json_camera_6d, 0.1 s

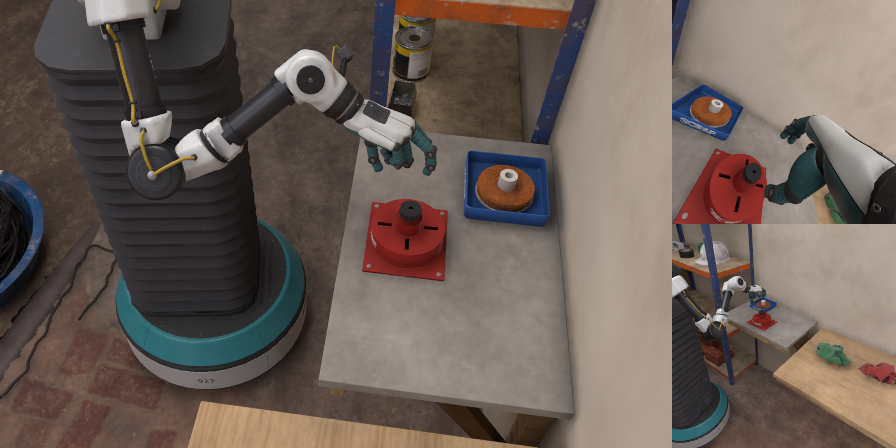R 113 -100 1165, 27 70 66, 91 3 -42, 73, tips 15 2 124, 24 91 126, 6 90 125, -10 40 66, -21 40 60. Base. Camera 1884, 1 -64 -77
{"arm": {"position": [0.113, -0.100, 1.165], "rotation": [0.316, -0.710, 0.629, 0.908, 0.035, -0.417], "gripper": 0.073, "thumb": [0.015, 0.002, 0.124], "index": [0.024, 0.091, 0.126], "middle": [0.006, 0.090, 0.125], "ring": [-0.010, 0.040, 0.066], "little": [-0.021, 0.040, 0.060]}, "base": [0.000, 0.000, 0.000]}

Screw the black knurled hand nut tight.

{"done": true}
